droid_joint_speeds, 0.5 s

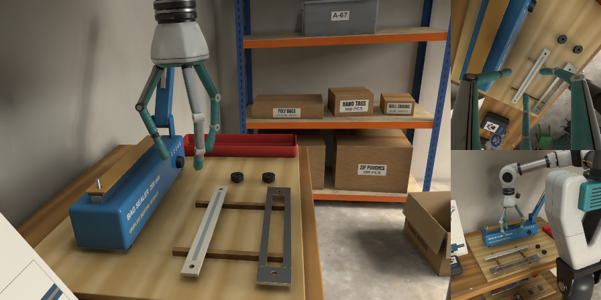R joints 96 20 -107 86 -83 75 64, 513 24 132, -1 1 -100, -100 -1 1, 72, tips 0 -43 200, 36 21 200, -36 21 200. Torso joints 446. Base. Camera 351 551 349, 18 -91 -36, -98 -17 -6

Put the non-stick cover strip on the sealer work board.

[-0.07, -0.12, 0.04, -0.66, 0.08, 0.09, -0.53, 0.59, 0.000, 0.000, 0.000, 0.000, 0.000, 0.000, 0.000, 0.000, 0.000, 0.000, 0.000, 0.000, 0.000]
